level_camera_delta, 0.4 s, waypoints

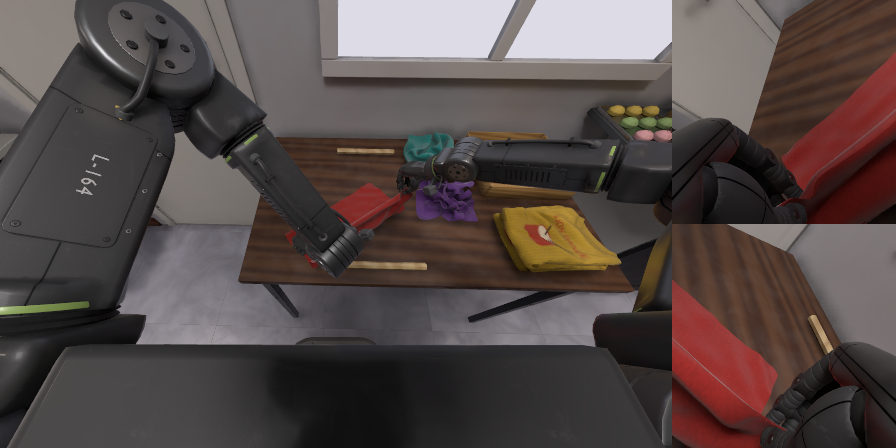R 196 496 423, 0 100 0, -61 0 79, 0, tips 14 34 103, 17 46 105, 4 44 104, -10 41 103, -23 43 92. L -48 495 239, 0 100 0, 59 0 -81, 0, tips 13 -35 103, 18 -46 105, 3 -46 105, -11 -41 103, -23 -43 92. Base. Head 0 58. Camera 1362, 0 85 53, 100 0 0

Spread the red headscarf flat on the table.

R500503499500500500500t500509497i500492497m499499499r500500500l500500500 L500503499500500500500t501489496i499508497m500503499r500500500l500501500 B500500500 E500500
